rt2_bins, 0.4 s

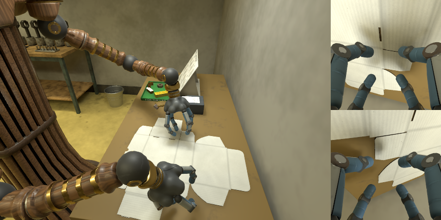R 807 -211 68, 41 41 -82, 58 57 58, 75, tips 0 -47 179, 47 0 178, 0 47 178, -47 0 178. L 759 140 56, 27 -27 -92, -65 65 -39, 75, tips 0 48 180, 47 0 179, 0 -47 179, -47 0 179. Base. Camera 831 -591 659, -18 82 -55, 98 21 -1

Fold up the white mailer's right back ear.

0 128 128 128 128 128 128 157 128 128 128 128 128 128 128 128 128 128 128 128 66 72 115 177 174 134 158 128 128 127 128 128 128 128 128 128 128 128 128 128 128 128
